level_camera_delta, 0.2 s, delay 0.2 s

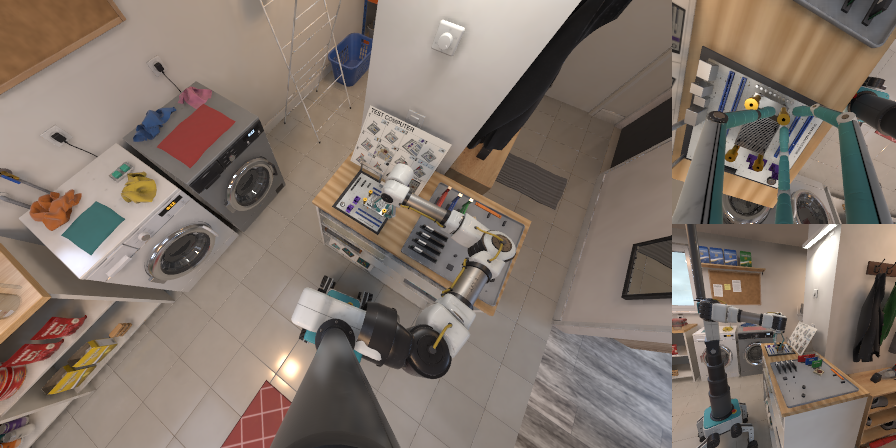R 227 982 447, 0 100 0, -62 0 -78, 30, tips 0 -22 200, 19 11 199, -18 11 200. Base. Camera 1063, 0 93 36, 100 0 0

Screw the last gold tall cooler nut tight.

R500500499500383500490t500506500i496497500m505497500 B500500500
